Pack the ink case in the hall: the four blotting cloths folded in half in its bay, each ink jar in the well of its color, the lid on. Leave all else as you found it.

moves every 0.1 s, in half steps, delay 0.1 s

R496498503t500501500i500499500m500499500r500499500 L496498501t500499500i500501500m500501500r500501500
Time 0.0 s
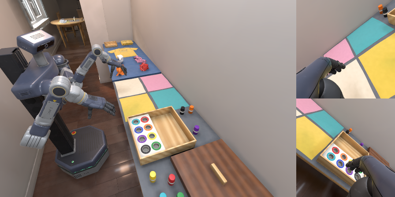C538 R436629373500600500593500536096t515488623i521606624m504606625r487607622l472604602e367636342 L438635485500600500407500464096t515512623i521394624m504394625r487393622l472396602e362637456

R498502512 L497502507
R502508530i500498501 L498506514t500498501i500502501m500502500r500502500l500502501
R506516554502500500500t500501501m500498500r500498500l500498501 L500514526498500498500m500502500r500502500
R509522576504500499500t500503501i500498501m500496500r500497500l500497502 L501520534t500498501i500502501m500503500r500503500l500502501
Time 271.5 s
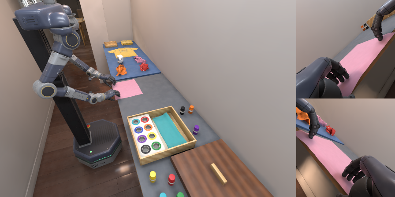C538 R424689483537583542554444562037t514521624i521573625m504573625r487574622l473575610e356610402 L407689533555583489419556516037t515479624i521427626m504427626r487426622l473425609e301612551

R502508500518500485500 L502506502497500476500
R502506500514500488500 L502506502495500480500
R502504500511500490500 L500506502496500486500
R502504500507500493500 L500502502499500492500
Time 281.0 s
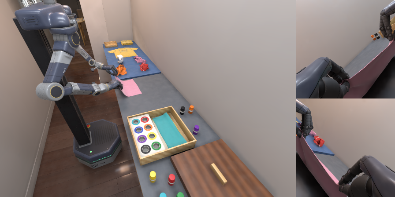C538 R436665486538581545552441562000t515541625i522549625m509552627r488547621l473549610e378601384 L418665538558581488421559516000t515450620i522443626m503446624r487452622l473450609e313600587

R511490505498500500500e518498495 L510488503
R519480507498498502500e494504503 L521478507500502502500
R530470510496498503500e479510511 L530470512501502504500
R534462513496500503500e468516519 L534464513503502506500
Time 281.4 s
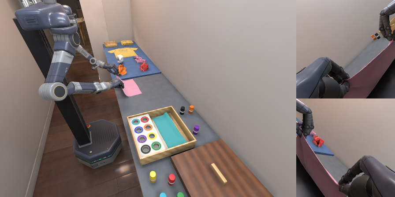C538 R440661487537582544553443563000t515541625i522549625m509552627r488547621l473549610e379602384 L422661539556582487420557518000t515450620i522443626m503446624r487452622l473450609e311602585

R535460515496500503500 L536460511503500506500
R534460513497498505500 L534458509501502504500e472556387
R532458512497498505500 L534456511501502504500t502492497i498514495m501504499e497554393
R532456512496498503500 L534458511501502506500t502494498i498513495m501503499e517548411
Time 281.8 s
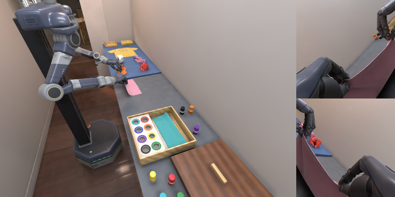C538 R448653491534584542554446565000t515541625i522549625m509552627r488547621l473549610e367609395 L430652542552584488418554519000t515450620i522443626m503446624r487452622l473450609e306612564

R534456511494498503500 L534456513501502506500e531540435
R532456512495498505500 L532458512501502506500e540536452
R532456512495498505500 L530456510503500506500e546536457
R528454510494498503500 L528454510503500506500e551532464
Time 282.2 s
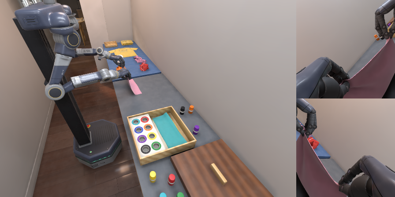C538 R454644493531586540554450567000t515541625i522549625m509552627r488547621l473549610e364616406 L436644544549586488416550520000t515450620i522443627m504446625r487452622l473450609e312619553

R525452508494498503500 L525452508501502506500
R523452509495498505500 L525450506501502506500
R523452509495500505500 L523450507503502508500
R522450509495500505500 L521450507503502508500
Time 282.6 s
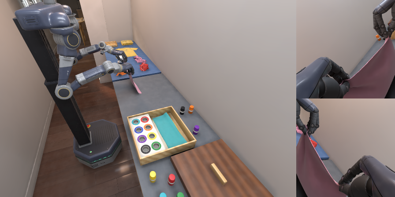C538 R461633495528589536555455570000t515541625i522549625m509552627r488547621l473549610e371624421 L443633546544589489414545522000t515450620i522443627m504446625r487452622l473450609e329627544

R519448507495498505500 L521450507501502508500
R519448507494498503500 L519448507501500506500
R519448507494498503500 L519448505503502506500
R515448506493498505500 L517448506503502508500
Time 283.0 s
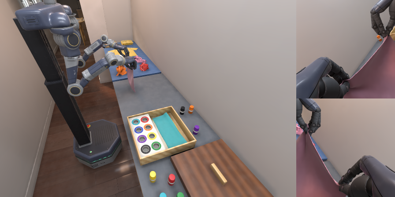C538 R465623496525591533555459572000t515541625i522549625m509552627r488547621l473549610e378628433 L447623548540591489412541523000t515450620i522443627m504446625r487452622l473450609e343629537

R515448506493498505500 L515448506503502508500
R515448506493498505500 L515448504503502508500
R513446506495498505500 L514446502501502508500
R509450505494498503500 L510450503501502506500
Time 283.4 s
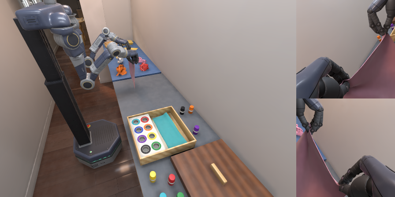C538 R469612498521593529556464575000t515541625i522549625m509552627r488547621l473549610e391629453 L451612549535593491410536525000t515450620i522443627m504446625r487452622l473450609e365627530

R506462501494498503500 L507460503503500506500
R502474500 L502474502e541480492
R498486500
L498496498
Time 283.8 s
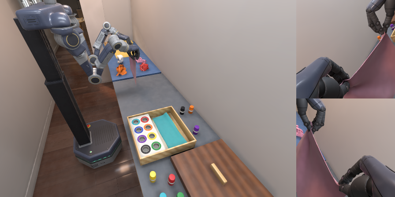C538 R470605498519594527556467576000t515541625i522549625m509552627r488547621l473549610e401625464 L453605550531595491409533526000t515450620i522443627m504446625r487452622l473450609e378622528

hold
hold
hold
hold
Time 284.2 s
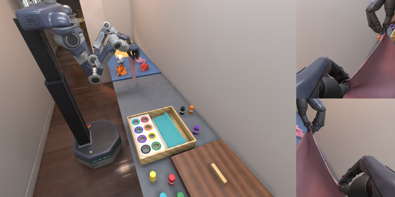C538 R470605498519594527556467576000t515541625i522549625m509552627r488547621l473549610e401625464 L453605550531595491409533526000t515450620i522443627m504446625r487452622l473450609e379622527

L496498499
hold
hold
L496500501
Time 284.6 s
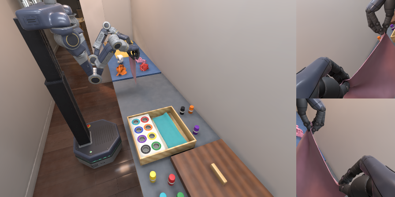C538 R470605498519594527556467576000t515541625i522549625m509552627r488547621l473549610e401625464 L452605549531595491409533526000t515450620i522443627m504446625r487452622l473450609e379622527

hold
hold
hold
hold
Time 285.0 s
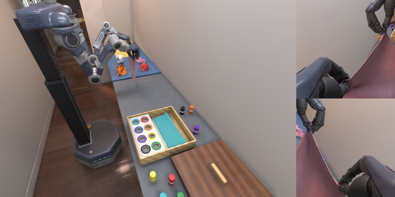C538 R470605498519594527556467576000t515541625i522549625m509552627r488547621l473549610e401625464 L452605550531595491409533526000t515450620i522443627m504445625r487452622l473450609e379622527

hold
hold
hold
hold
